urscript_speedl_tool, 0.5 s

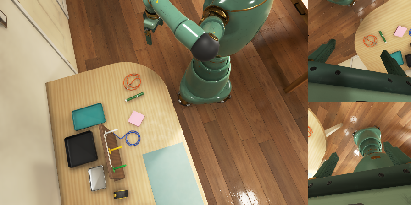R 40 846 924, 0 100 0, 43 0 90, 110. L -36 820 638, 0 100 0, -43 0 -90, 110. Base. Camera 1229, -5 94 33, 100 5 0

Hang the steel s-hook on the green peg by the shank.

speedl(in_tool([0.000, 0.000, 0.000, 0.00, 0.00, 0.00]), a=5) # right
rq_move(0) # right
speedl(in_tool([-0.048, 0.075, 0.098, 0.06, -0.02, 0.46]), a=5) # left
rq_move(86) # left
set_base([0.000, 0.000, 0.000])
